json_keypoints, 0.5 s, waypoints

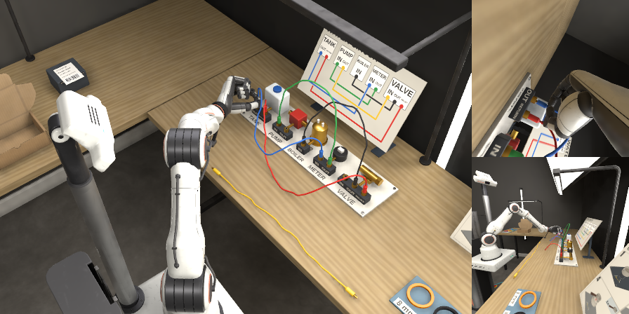R 683 518 94, 94 -27 -22, 28 96 0, 0, tips 24 56 155, 26 75 157, 9 64 89, -14 61 80, -31 59 72. Base. Camera -172 -608 1373, 36 55 -75, 81 -58 -3
{"arm": {"points": [571.1, 550.9, 120.7, 680.7, 508.7, 93.8, 686.2, 527.9, 93.9], "thumb": [24.2, 56.5, 154.6], "index": [26.4, 75.0, 156.8], "middle": [9.1, 64.1, 88.7], "ring": [-14.0, 60.7, 79.6], "little": [-31.0, 59.1, 72.3]}, "base": [0.0, 0.0, 0.000]}

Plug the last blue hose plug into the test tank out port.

{"arm": {"points": [570.2, 550.2, 108.1, 679.5, 507.8, 80.6, 685.1, 527.0, 80.6], "thumb": [26.2, 66.7, 149.4], "index": [28.4, 64.5, 150.6], "middle": [9.1, 64.2, 88.6], "ring": [-14.4, 60.7, 79.6], "little": [-30.2, 58.6, 72.8]}, "base": [-0.1, 0.0, 0.000]}
